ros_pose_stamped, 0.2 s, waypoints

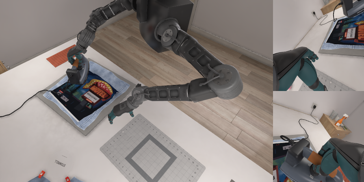R 507 -103 199, 0 -1 -100, 91 -41 0, 16, tips 16 31 124, 19 63 125, 4 61 125, -12 62 121. L 350 345 143, -1 1 -100, -98 21 1, 96, tips 15 11 123, 22 -104 124, 4 -105 125, -12 -106 122. Base. Camera 466 851 986, -23 -59 -77, -93 36 1
right_pose: {position: {x: 0.5075, y: -0.1029, z: 0.1992}, orientation: {x: 0.841, y: 0.541, z: -0.003, w: 0.001}}
right_gripper: {position: 0.0158}
right_thumb: {thumb_x: 0.0155, thumb_y: 0.0312, thumb_z: 0.1236}
right_index: {index_x: 0.0195, index_y: 0.0635, index_z: 0.1247}
right_middle: {middle_x: 0.0039, middle_y: 0.0606, middle_z: 0.1250}
right_ring: {ring_x: -0.0122, ring_y: 0.0622, ring_z: 0.1211}
left_pose: {position: {x: 0.3502, y: 0.3447, z: 0.1430}, orientation: {x: 0.629, y: -0.778, z: -0.007, w: 0.001}}
left_gripper: {position: 0.0960}
left_thumb: {thumb_x: 0.0154, thumb_y: 0.0113, thumb_z: 0.1232}
left_index: {index_x: 0.0215, index_y: -0.1045, index_z: 0.1243}
left_middle: {middle_x: 0.0043, middle_y: -0.1051, middle_z: 0.1251}
left_ring: {ring_x: -0.0125, ring_y: -0.1055, ring_z: 0.1219}
base: {forward: 0.0000, left: 0.0000, turn_left: 0.000}

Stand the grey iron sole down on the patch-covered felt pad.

right_pose: {position: {x: 0.4933, y: -0.0535, z: 0.1992}, orientation: {x: 0.814, y: 0.581, z: -0.003, w: 0.001}}
right_gripper: {position: 0.0007}
right_thumb: {thumb_x: 0.0158, thumb_y: 0.0596, thumb_z: 0.1123}
right_index: {index_x: 0.0198, index_y: 0.0436, index_z: 0.1169}
right_middle: {middle_x: 0.0045, middle_y: 0.0504, middle_z: 0.1201}
right_ring: {ring_x: -0.0117, ring_y: 0.0575, ring_z: 0.1194}
left_pose: {position: {x: 0.3509, y: 0.3444, z: 0.1432}, orientation: {x: 0.629, y: -0.778, z: -0.007, w: 0.001}}
left_gripper: {position: 0.0954}
left_thumb: {thumb_x: 0.0152, thumb_y: 0.0109, thumb_z: 0.1228}
left_index: {index_x: 0.0210, index_y: -0.1054, index_z: 0.1244}
left_middle: {middle_x: 0.0044, middle_y: -0.1045, middle_z: 0.1251}
left_ring: {ring_x: -0.0125, ring_y: -0.1057, ring_z: 0.1219}
base: {forward: -0.0001, left: 0.0000, turn_left: 0.000}
